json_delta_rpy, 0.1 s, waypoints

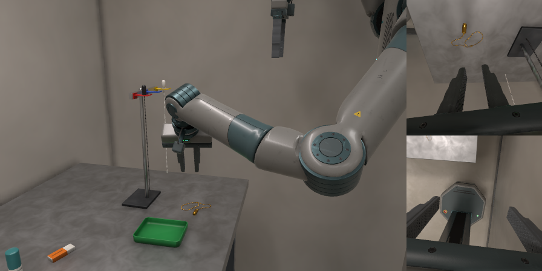R 436 -78 480, 0 0 -100, 0 -100 0, 128. L 637 251 162, 17 -53 -83, 95 30 0, 30. Camera 324 1029 491, 32 -91 -27, -94 -33 0

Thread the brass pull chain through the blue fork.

{"right": {"position": {"x": -0.3, "y": 0.0, "z": 0.1}, "rotation": {"roll": 0.1, "pitch": 0.0, "yaw": 0.0}}, "left": {"position": {"x": -6.0, "y": -1.6, "z": -35.6}, "rotation": {"roll": 8.2, "pitch": 2.8, "yaw": -6.1}}}
